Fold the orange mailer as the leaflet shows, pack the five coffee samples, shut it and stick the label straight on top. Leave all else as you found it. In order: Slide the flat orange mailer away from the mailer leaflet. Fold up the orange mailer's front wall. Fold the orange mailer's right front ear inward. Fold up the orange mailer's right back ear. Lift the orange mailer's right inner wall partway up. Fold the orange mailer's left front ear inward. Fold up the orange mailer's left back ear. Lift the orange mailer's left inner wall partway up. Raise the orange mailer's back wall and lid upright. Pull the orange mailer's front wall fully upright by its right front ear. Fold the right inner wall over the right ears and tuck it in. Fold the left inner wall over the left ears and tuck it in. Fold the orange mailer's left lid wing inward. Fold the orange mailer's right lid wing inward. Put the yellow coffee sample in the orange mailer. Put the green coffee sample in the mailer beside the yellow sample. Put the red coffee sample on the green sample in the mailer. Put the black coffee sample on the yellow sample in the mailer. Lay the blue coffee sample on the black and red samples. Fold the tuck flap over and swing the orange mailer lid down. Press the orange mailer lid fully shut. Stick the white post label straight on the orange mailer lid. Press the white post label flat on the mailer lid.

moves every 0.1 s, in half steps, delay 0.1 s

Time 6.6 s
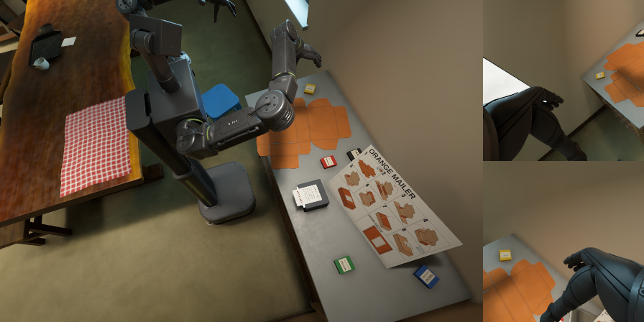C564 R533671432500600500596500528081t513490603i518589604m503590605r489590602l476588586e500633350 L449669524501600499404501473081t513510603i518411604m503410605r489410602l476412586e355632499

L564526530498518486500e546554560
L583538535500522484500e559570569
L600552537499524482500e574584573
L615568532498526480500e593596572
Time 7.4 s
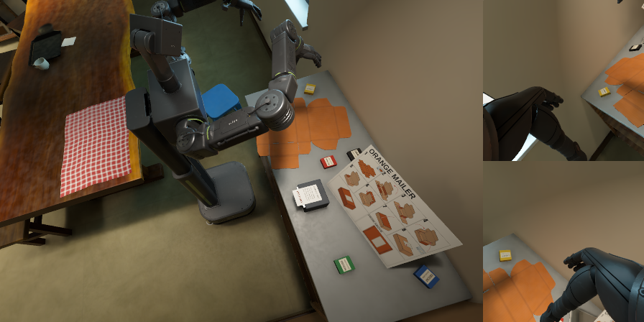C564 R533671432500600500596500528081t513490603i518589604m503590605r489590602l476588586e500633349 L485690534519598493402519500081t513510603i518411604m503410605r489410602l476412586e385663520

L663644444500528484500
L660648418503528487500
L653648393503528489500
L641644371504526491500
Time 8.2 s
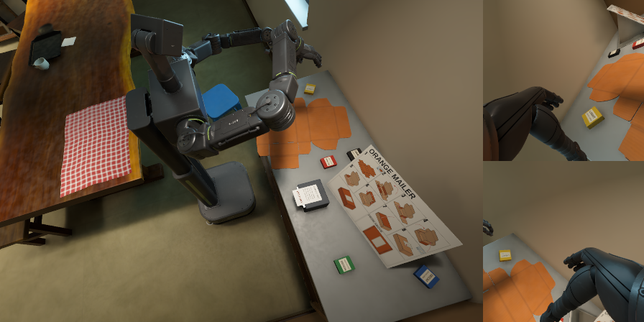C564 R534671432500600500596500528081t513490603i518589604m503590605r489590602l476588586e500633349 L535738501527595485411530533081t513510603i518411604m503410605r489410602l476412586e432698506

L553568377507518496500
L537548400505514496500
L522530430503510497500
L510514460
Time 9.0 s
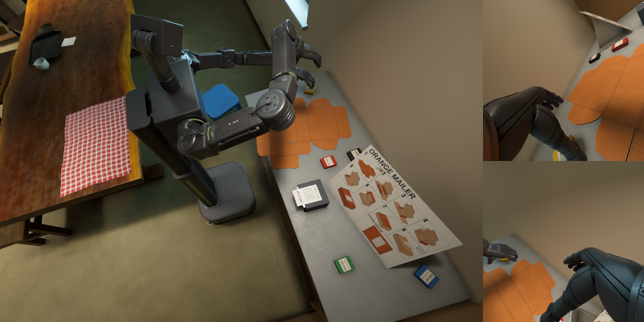C564 R534671432500600500596500528081t513490603i518589604m503590605r489590602l476588586e500633349 L546752478527595485416531545081t513510603i518411604m503410605r489410602l476412586e442705494

hold
hold
L495496497
L495494495
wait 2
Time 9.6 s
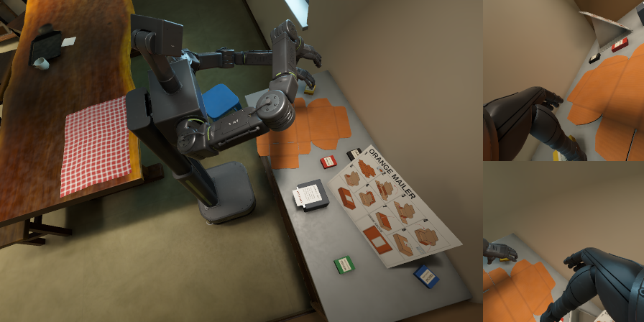C564 R534671432500600500596500528081t513490603i518589604m503590605r489590602l476588586e500633349 L545751478527595485416531545081t513510603i518411604m503410605r489410602l476412586e442705495

hold
R498500499
R492506502505500505500
R479520512517504518500
R457538531534508538500e514534492
R432550552555514563500e520550490
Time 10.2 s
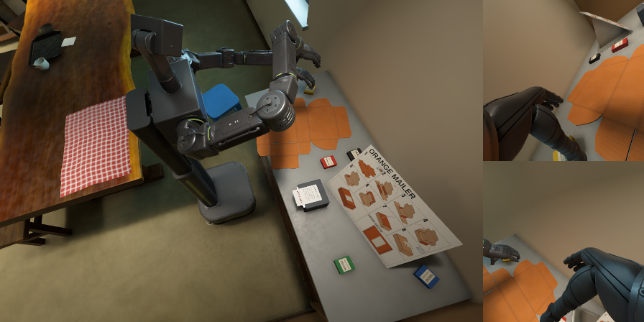C564 R531673434494600506596504527081t513490603i518589604m503590605r489590602l476588586e501636349 L545751478527595485416531545081t513510603i518411604m503410605r489410602l476412586e442705495

R406548574572520588500e525574485
R388528589588532614500e527602478
R387496592596544641500e525624477
R407456582599558669500e518640474 L498498499
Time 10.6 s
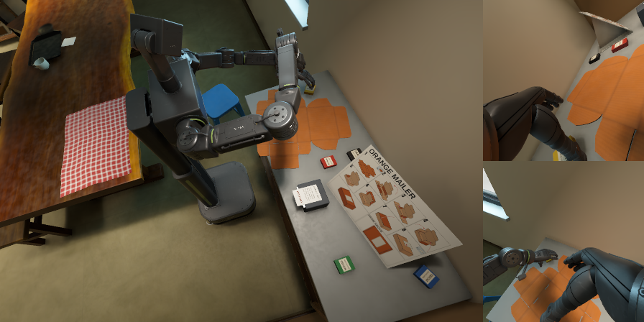C564 R514680449449571548586544525081t513490603i518589604m503590605r489590602l476588586e505651346 L545751478527595485416531545081t513510603i518411604m503410605r489410602l476412586e442704495

R453422555597570697500e506652463
R517406518590578724500
R592422472584578747500
R658468427579576760500
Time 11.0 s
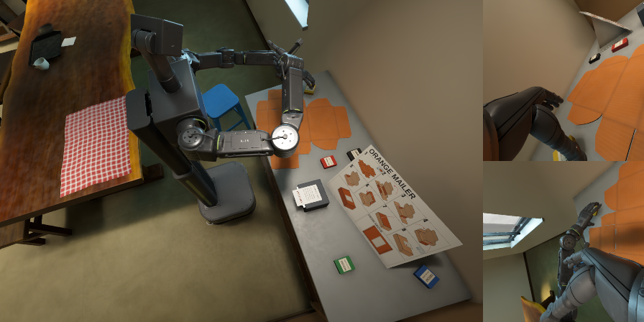C564 R507663460460463584510589544081t513490603i518589604m503590605r489590602l476588586e505676339 L545751478527595485416531545081t513510603i518411604m503410605r489410602l476412586e442705495

R701540381579572767500
R708622346578568765500
R681698325581568753500e407646437
R631750314579570739500e399626437
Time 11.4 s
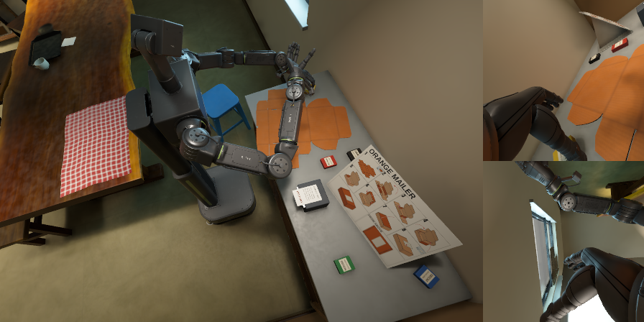C564 R545671439577463551446505584081t513490603i518589604m503590605r489590602l476588586e494702327 L546751478527595485416531545081t513510603i518411604m503410605r489410602l476412586e442705495

R571772314575574718500e398604439
R514768326568576693500e399582445
R473742345556574663500e408566455
R453702370541568630500
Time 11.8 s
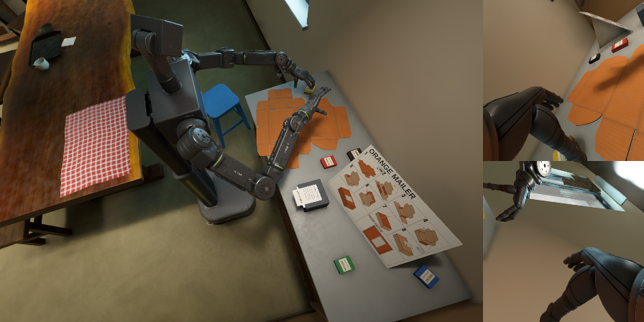C564 R557720407576562520528442576081t513490603i518589604m503590605r489590602l476588586e477718316 L545751478527595485416531545081t513510603i518411604m503410605r489410602l476412586e442704495

R446660395528558600500
R448618419519546574500
R460578445510532549500
R477540469504518528500
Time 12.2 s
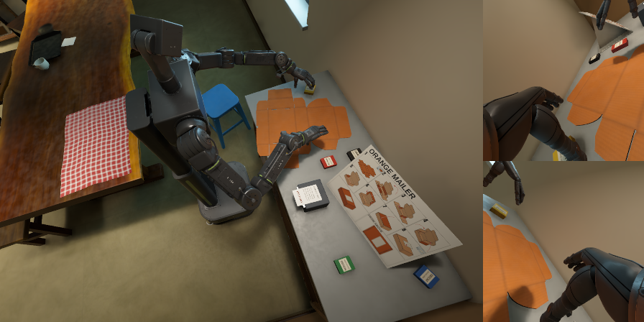C564 R548748389534593515579463549081t513490603i518589604m503590605r489590602l476588586e467723312 L545751478527595485416531545081t513510603i518411604m503410605r489410602l476412586e442705495

R490516486
hold
R498500499
hold
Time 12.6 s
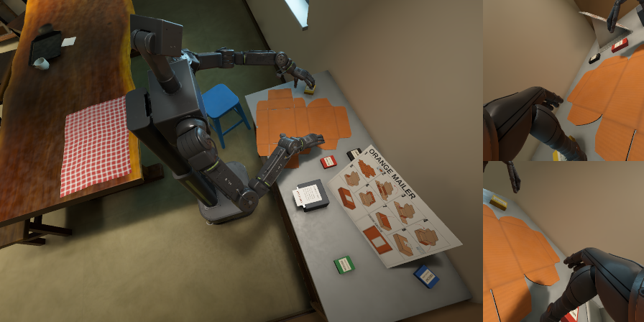C564 R546751387527595514584469545081t513490603i518589604m503590605r489590602l476588586e466723312 L546751478527595485416531545081t513510603i518411604m503410605r489410602l476412586e442705495

hold
hold
hold
R496498499
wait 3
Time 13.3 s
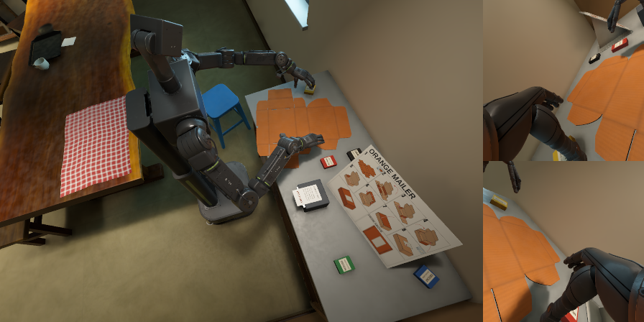C564 R545751387527595514584469545081t513490603i518589604m503590605r489590602l476588586e466723312 L545751478527595485416531545081t513510603i518411604m503410605r489410602l476412586e442705495

R499534498 L499534496
R503566495502502499500 L503568495
R503584495 L503584495
R503574495 L503574495502500499500
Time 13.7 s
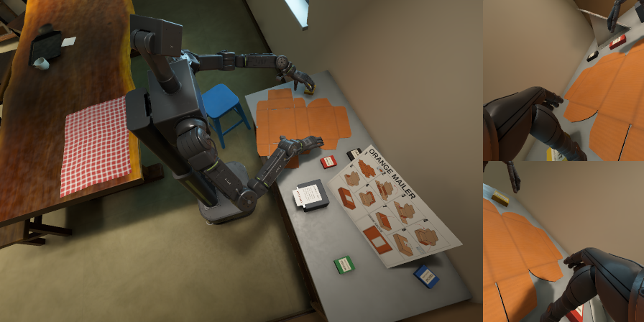C564 R546760386527595515584469544081t513490603i518589604m503590605r489590602l476588586e464725313 L546760477527595485416531545081t513510603i518411604m503410605r489410602l476412586e444708490

R499556496 L499556496
R497538497 L497538497
R498526499 L498526499
R498522501 L498522499
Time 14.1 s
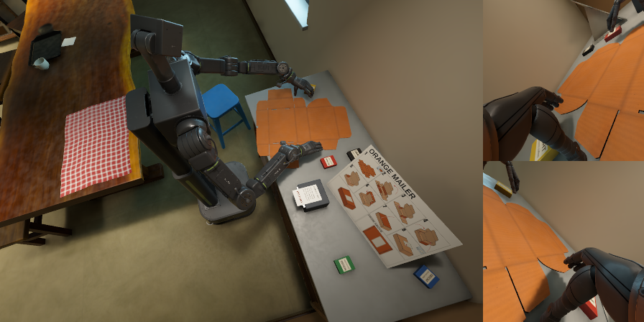C564 R546768386527595515584469544081t513490603i518589604m503590605r489590602l476588586e462727315 L546769477527595486416531545081t513510603i518411604m503410605r489410602l476412586e447710484

R498514501
hold
hold
hold
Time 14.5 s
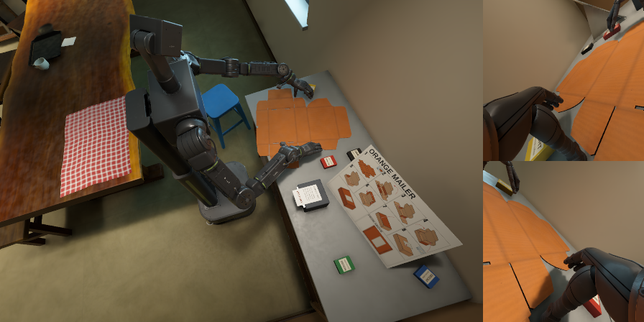C564 R546770386527595515584469544081t512490603i518589604m503590605r489590602l476588586e462728316 L546770477527595486416531545081t512511603i518411604m503410605r489410602l476412586e448710483

R492502502 L493502496
R489502505 L486500494
R489502505 L486500494
Rt502498499 Lt502501500
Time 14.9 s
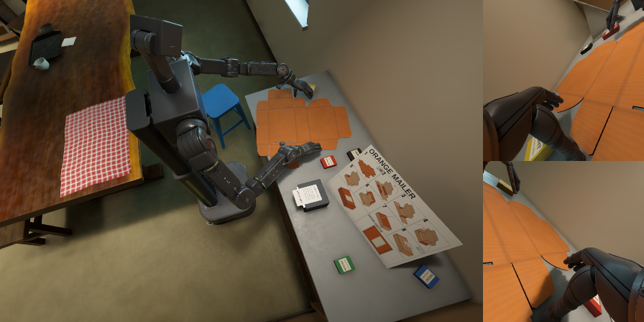C564 R545770387527595515584469544081t510491604i518589604m503590605r489590602l476588586e461728316 L545770476527595486416530545081t511510603i518411604m503410605r489410602l476412586e446711484

Rt504497499 Lt503501500
R496502501
Rt505497500
Rt505497500 Lt503501500 B499500500
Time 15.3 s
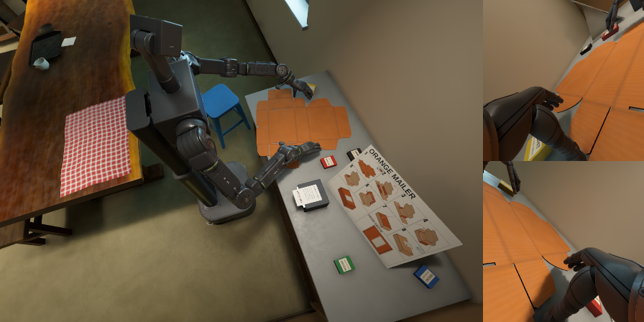C564 R545770387527595515584469544081t511490603i518589604m503590605r489590602l476588586e461728316 L545770476527595486416531545081t511510603i518411604m503410605r489410602l476412586e445711485

Rt505497499 B490500500
Rt505497499 Lt504501500 B475500500
Lt505502500 B461500500
Rt505492498 Lt507505499 B455500500
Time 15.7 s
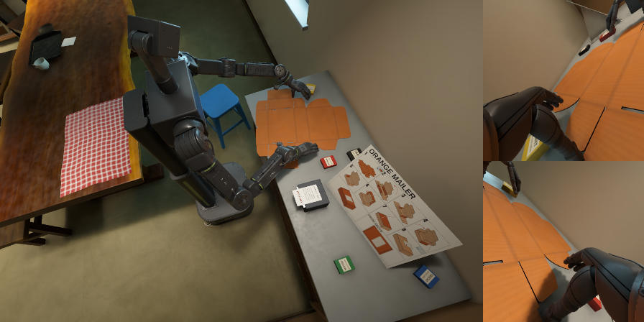C564 R537770385526595514584470544081t513494604i518589604m503590605r489590602l476588586e452728313 L537770474526595486416530545081t509507604i518411604m503410605r489410602l476412586e436711483

Rt504491497 Lt508505499 B458500500
Rt502494498 Lt505504499 B469500500
Rt500499499 Lt501502500 B486500500
Rt498502501 Lt498500500
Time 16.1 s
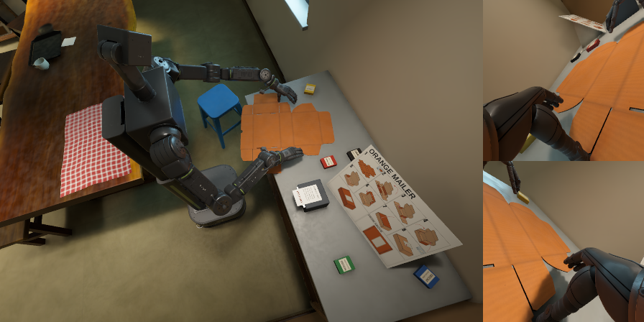C564 R522770380528595515584468544081t517485602i518589604m503590605r489590602l476588586e439728310 L522769469528595486416531545081t516512603i518411604m503410605r489410602l476412586e424711478

Rt496504502 Lt497499500
hold
R493498498499500498500t497507502 Lt495495501
Rt497507502
